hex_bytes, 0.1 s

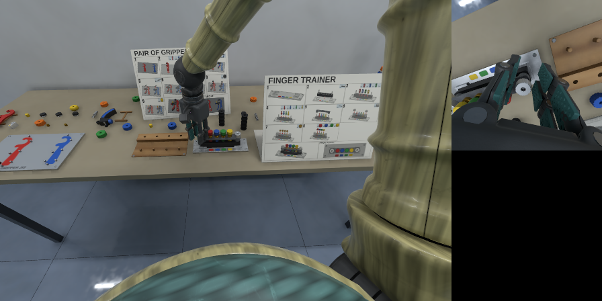R -101 433 498, 0 100 1, -83 -1 56, 31. Base. Head -17 46. Camera 511, 0 72 70, 100 0 0

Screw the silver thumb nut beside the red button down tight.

7FE8098028007FE8A3D08800800800800800
